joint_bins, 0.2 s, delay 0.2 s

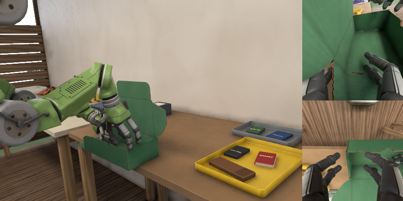R joints -17 -44 72 81 33 -113 -40, 433 -110 106, 29 1 -96, -6 100 0, 60, tips 18 -38 147, 18 39 147, -18 36 147, -18 -38 147. L joints 16 -7 45 41 92 -99 8, 534 98 37, 27 -83 -49, -96 -19 -20, 56, tips 18 36 147, 18 -35 146, -18 -36 147, -18 37 146. Torso joints 746. Base. Camera -14 -784 406, 64 75 -20, 75 -66 -7

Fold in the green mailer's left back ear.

122 173 105 87 130 132 132 116 128 128 128 128 127 128 128 127 128 128 128 128 128 127 128 128 128 128 128 109 128 128 128 128 127 128 128 128 128 128 128 128 128 128 128 128
